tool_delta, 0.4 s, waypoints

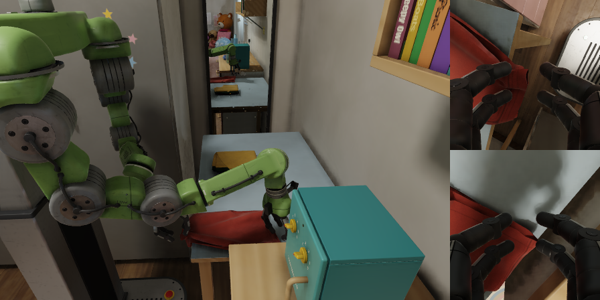R 164 623 612, 18 98 1, 66 -11 -75, 26, tips 18 -21 147, 18 20 147, -18 20 147, -18 -21 147. L -171 644 632, 34 94 -7, -91 31 -29, 30, tips 19 23 146, 18 -23 146, -18 -23 147, -18 23 146. Base. Camera 1444, -1 48 88, 100 2 0

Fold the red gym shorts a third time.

R495507447501500519501t500501500i500500500m500500500r500500500 L499465455490495468499t500500500i500500500m500500500r500500500 B500500500
